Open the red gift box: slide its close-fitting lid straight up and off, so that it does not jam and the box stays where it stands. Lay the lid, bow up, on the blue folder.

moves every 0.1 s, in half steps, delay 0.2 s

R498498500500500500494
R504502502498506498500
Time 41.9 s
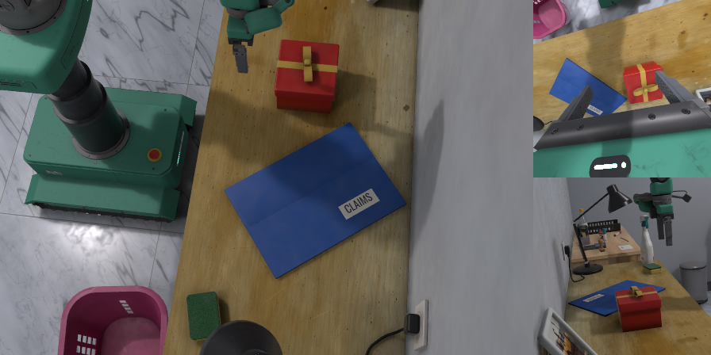C569 R482768425501600499512501599110e433667435

R512506503494514494487
R522510505492522492500
R528512506487528491494
R530514506485532489500
R530516506485532487493
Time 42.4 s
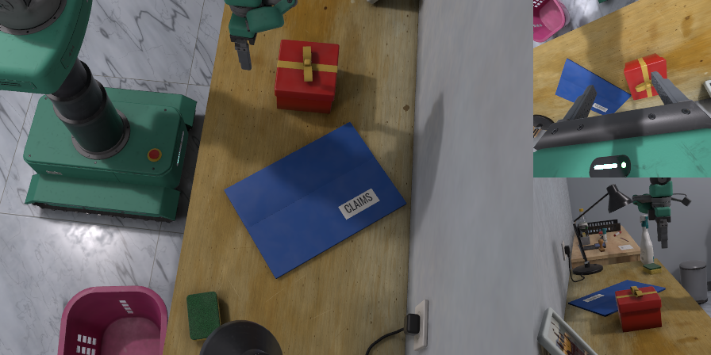C569 R486770426504600494524504597091e434668438

R532514504487532485500
R532514506487532487494
R532512504485532487500
R530514504485532487494
R528514504485532487500
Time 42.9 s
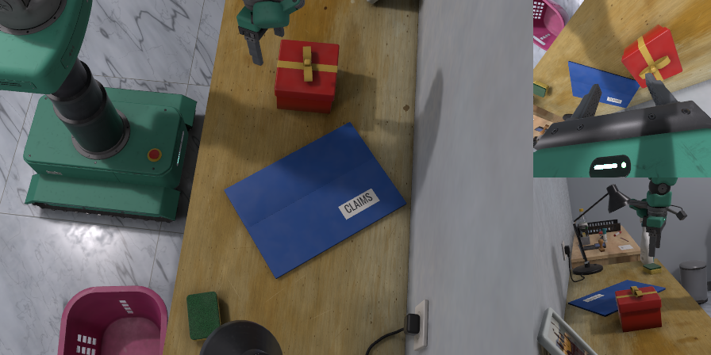C569 R494775428511597479553512584078e441671451

R528514506485532487493
R528516506485532487500
R526518505485532487494
R526520505487532487500
R526518505487532487493
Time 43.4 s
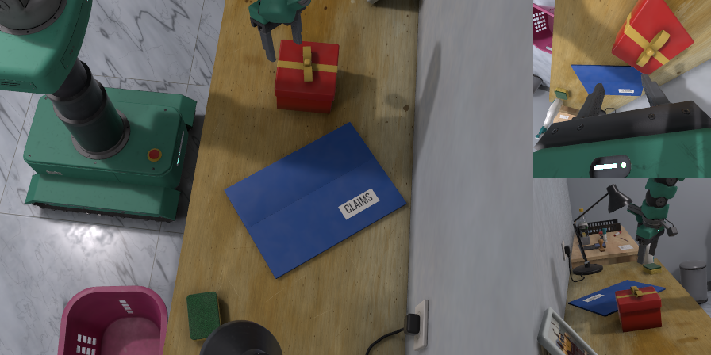C569 R502780430514592463577514563059e448679467

R524516505485532487500
R522520505485534489494
R522524505487532489500
R522522505487532487500
R518524505485532487500
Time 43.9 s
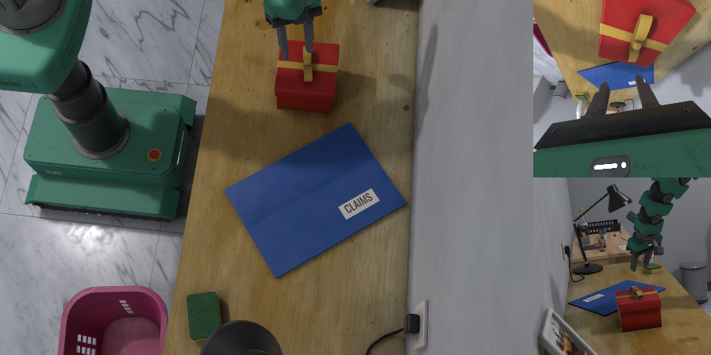C569 R509786432510585448593510535046e455692478

R514528505485532489500
R514522505487528489500
R508520502489524489500
R504510500494516492500
R502504500
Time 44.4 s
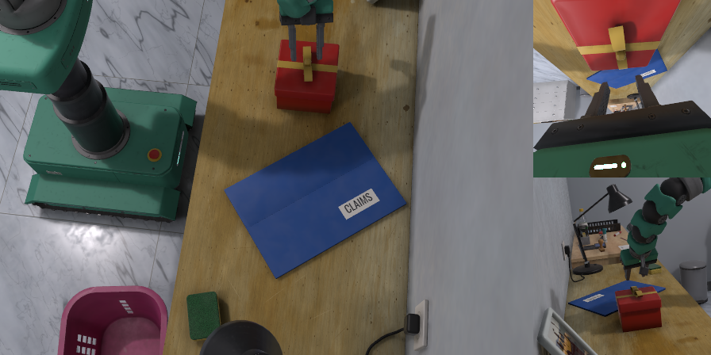C569 R514793433502577436600502506046e461707478

R500498500
hold
hold
hold
hold
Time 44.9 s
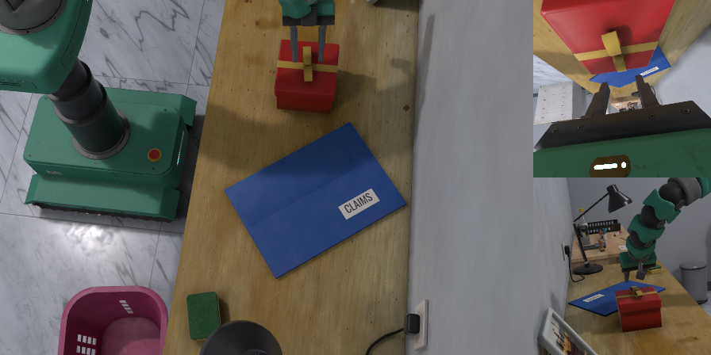C569 R514794433501576435600500501046e463711477

R498496500
hold
hold
R498500502
R500512504
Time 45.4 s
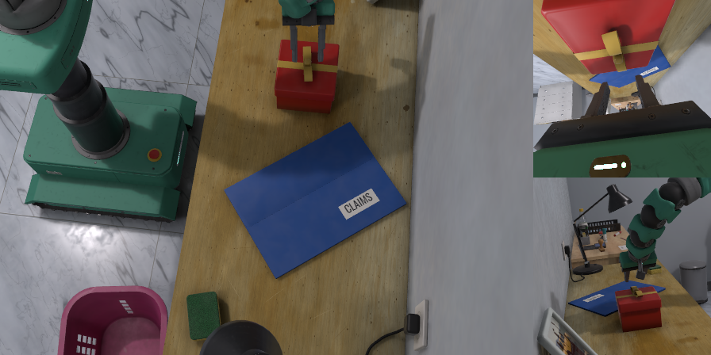C569 R514794433501576435600500501046e463711477

R502526506
R502534508
R500534508
R498530506500498500500
R498522504
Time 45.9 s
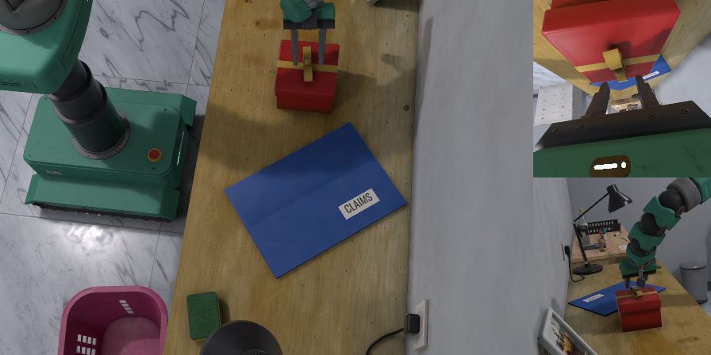C569 R515800435501576435600500501046e464715477

R498510502
hold
hold
R498496502500500500467
hold
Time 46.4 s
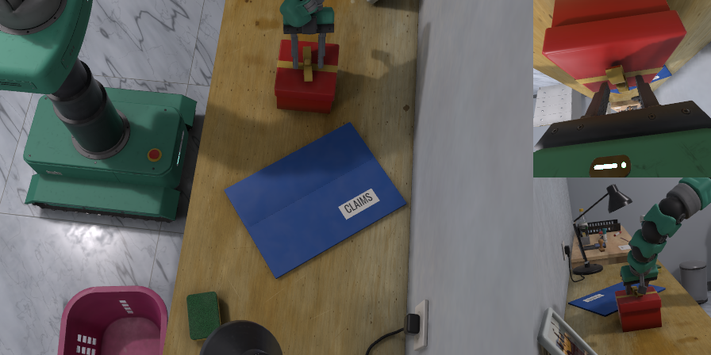C569 R515805435501576435600500502046e465719477

R498496500
hold
hold
hold
R498494500
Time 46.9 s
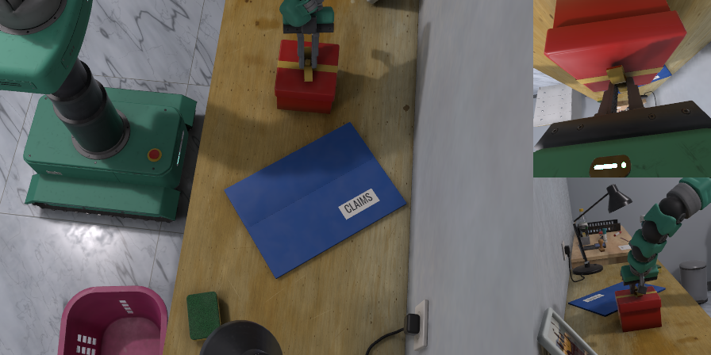C569 R515805435501576435600500502017e465719477

hold
R498494500
R500494500
R500492500
hold
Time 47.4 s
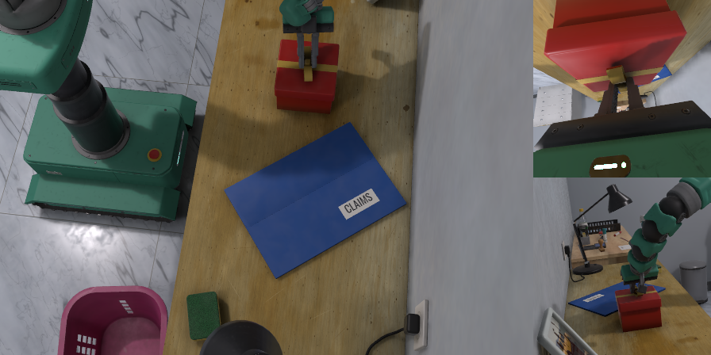C569 R514804435501576435600500502017e465718477

R498494500
R498494500
hold
R498494502
R498492500
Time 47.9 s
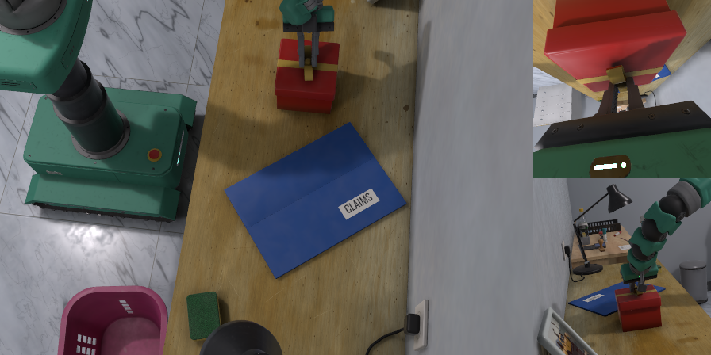C569 R515803435501576435600500502017e464718477

R498492500
R500494500
R500494502
R498494500
R498494500
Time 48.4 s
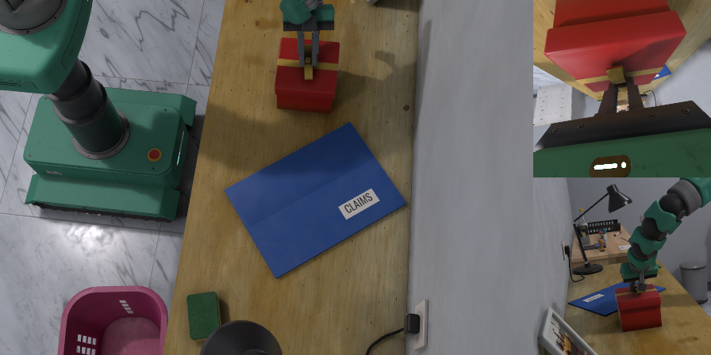C569 R515802435501576435600500502017e464717477

R498494500
R498492500
hold
R500494500
R500494500
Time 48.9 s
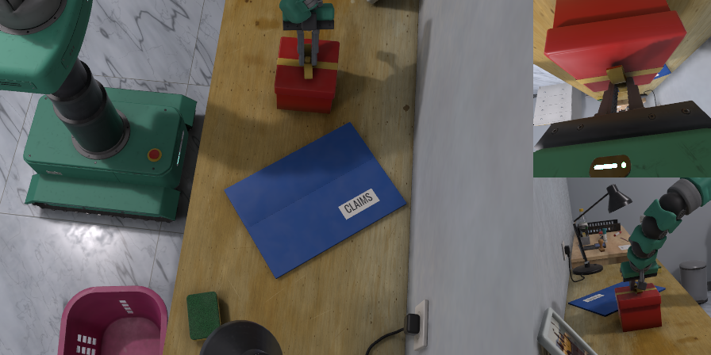C569 R514801435501576435600500502017e464716477

R498492500
hold
R498494500
R500494500
R500492500
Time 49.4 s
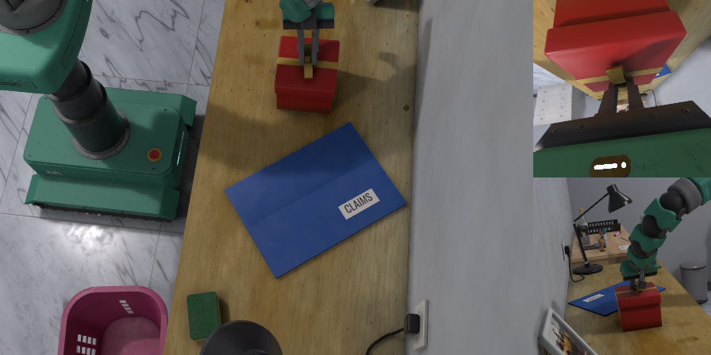C569 R514801435501576435600500502017e464716478

hold
R498494500
R498494502
R498492502
hold
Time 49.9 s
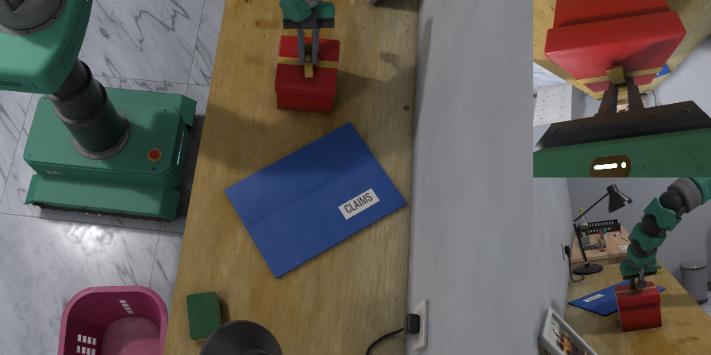C569 R515800435501576435600500502017e464715478

R500494498
R500492500
R498492500
hold
R498494500
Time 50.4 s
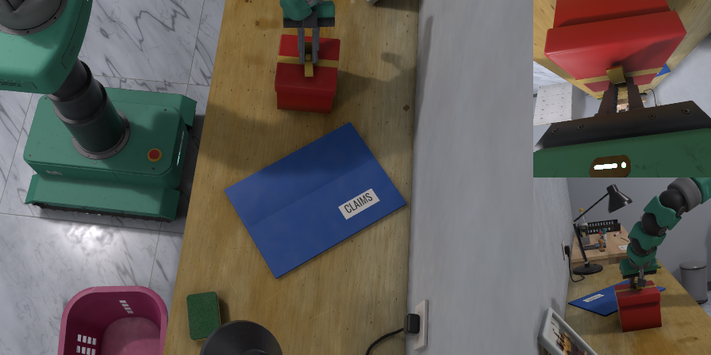C569 R515799435501576435600500502017e464715478

R500492500
hold
R500494500
R498494500
R498494500
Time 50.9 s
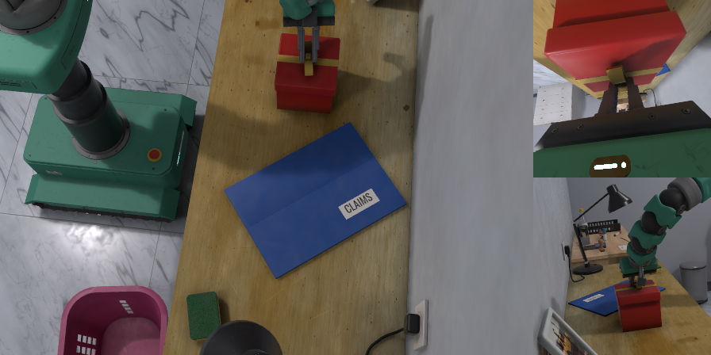C569 R515798435501576435600500502017e464714478

R498494500
R500494500
hold
hold
R498496500
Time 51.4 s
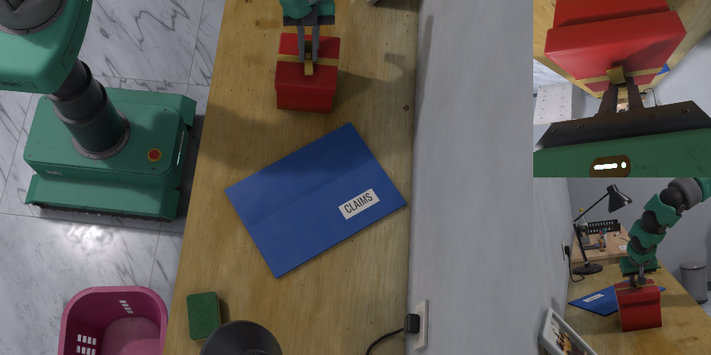C569 R515798435501576435600500502017e463713478

hold
R498494500
R498484496
R499472488
R500468464500494500500
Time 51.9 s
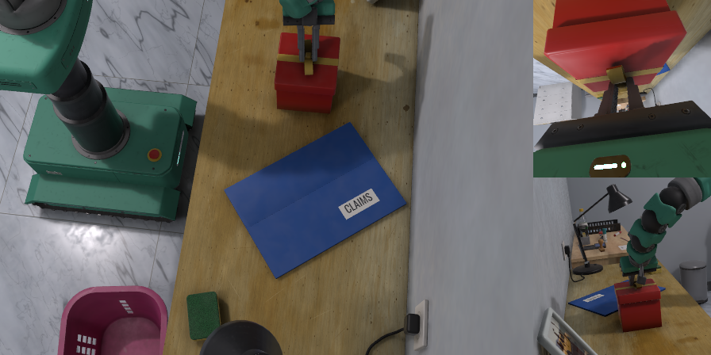C569 R515797435501576435600500502017e463713478

R503472438500486500500
R503480412500480500500
R505490398500476500500
R504498390500472498500
R502506392500472498500
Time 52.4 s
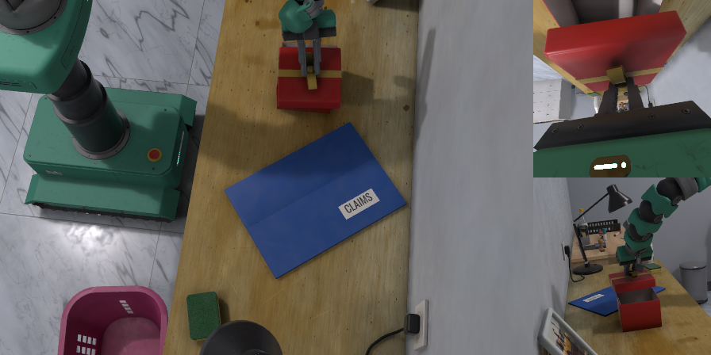C569 R516791420508576436599501513017e461707473

R504514392500472498500
R504522394500472498500
R504530394500474498500
R505536400500474498500
R503544408500474498500
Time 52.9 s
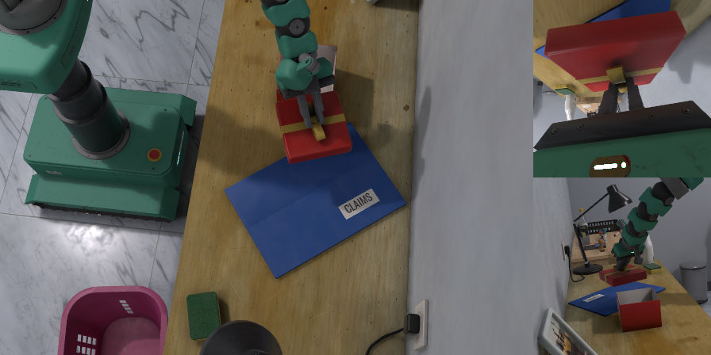C569 R517795391523576440593500537017e460705453

R504546418498476498500
R504550434500478498500
R503554450500480498500
R502552464500484498500
R501548476500488498500
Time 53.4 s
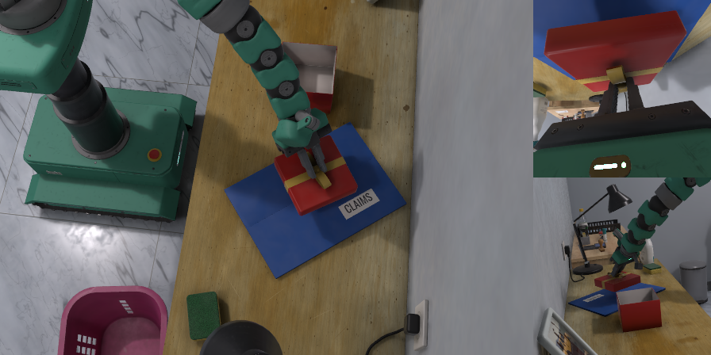C569 R519808369535576446583501555017e458715429

R497544486500492500500
R498536494
R500522496
R500512500
hold
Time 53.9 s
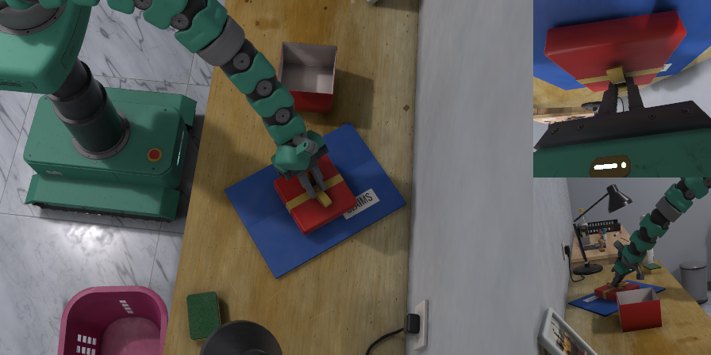C569 R519820364540576448579501561017e455726419

hold
R498502500
hold
R500498500500500500500
hold
R498498500
hold
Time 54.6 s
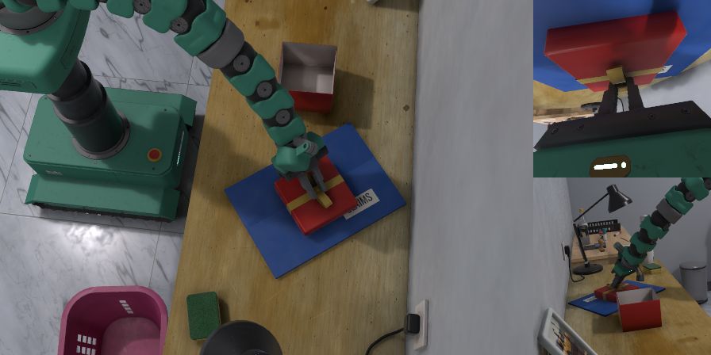C569 R520820364540576448579500561017e455728418

hold
hold
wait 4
R500496500500500500529
hold
hold
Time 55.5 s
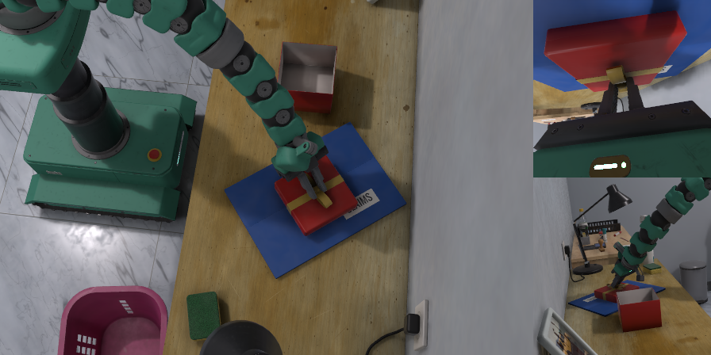C569 R520820364540576448579500562017e455728418

R498498500
hold
hold
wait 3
R494490506
R487478515
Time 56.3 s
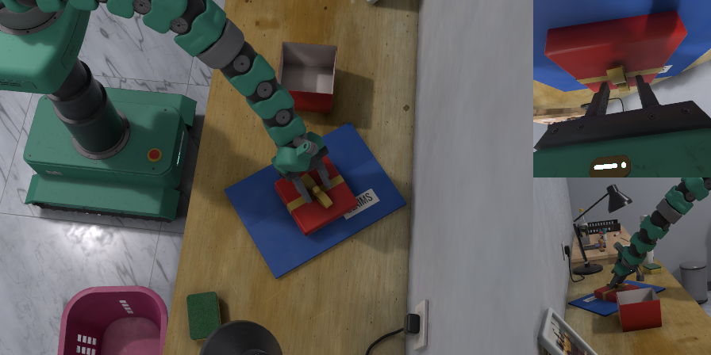C569 R520820364540576448579500562046e455728418

R481456523
R480436529
R474428533
R478424531
R483440527
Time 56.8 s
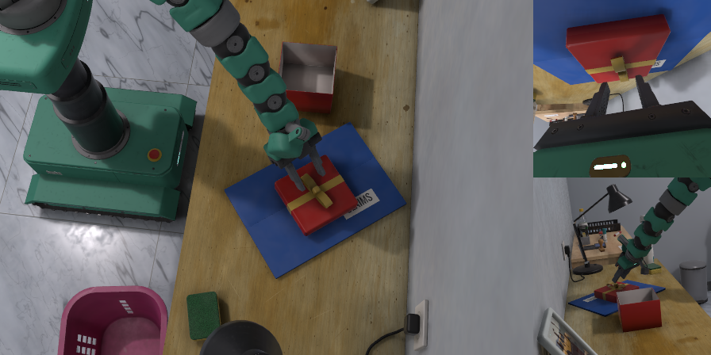C569 R515811369541575448579500562046e455719426

R489456517502502502500
R494476508
hold
R498496500
hold
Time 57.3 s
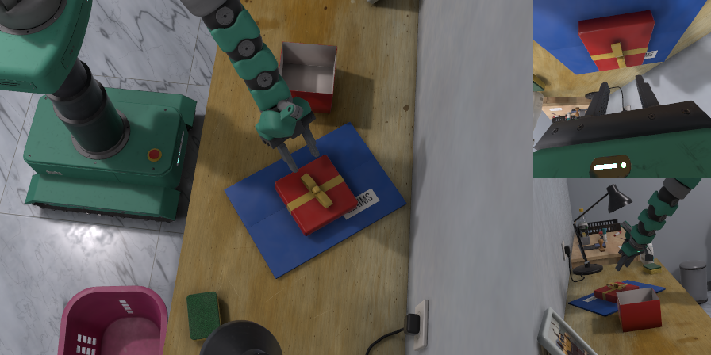C569 R512799374540576449579500561046e454705434

hold
hold
hold
hold
hold
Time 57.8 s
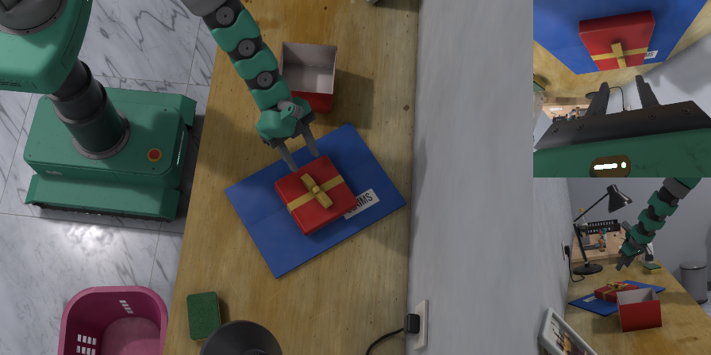C569 R512799373540576449579500561046e454705434

hold
hold
hold
hold
hold
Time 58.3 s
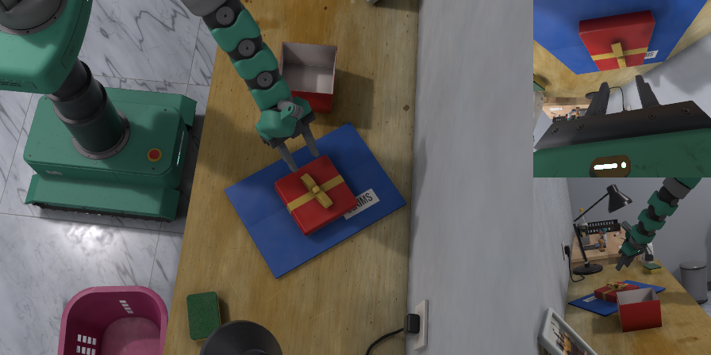C569 R512799373540576449579500561046e454705434

done
